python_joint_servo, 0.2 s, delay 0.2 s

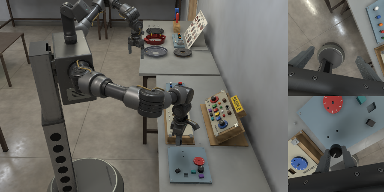R joints 98 57 -113 97 -73 2 -11, 497 -449 100, 0 0 -100, -64 -77 0, 30. L joints 130 36 -127 115 -66 23 12, 481 283 268, 0 0 -100, 47 -88 0, 110. Torso joints 747. Camera 0 -1415 1069, 25 80 -54, 95 -30 0
right.servo_j([1.703, 0.992, -1.966, 1.686, -1.279, 0.037, -0.189])
right.gripper.move(0.030)
left.servo_j([2.261, 0.621, -2.221, 2.012, -1.149, 0.405, 0.214])
left.gripper.move(0.110)
torso.move(0.747)

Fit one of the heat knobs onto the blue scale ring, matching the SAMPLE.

right.servo_j([1.727, 0.840, -1.994, 1.682, -1.249, 0.065, 0.886])
right.gripper.move(0.001)
left.servo_j([2.277, 0.619, -2.218, 2.008, -1.158, 0.423, 0.210])
torso.move(0.740)
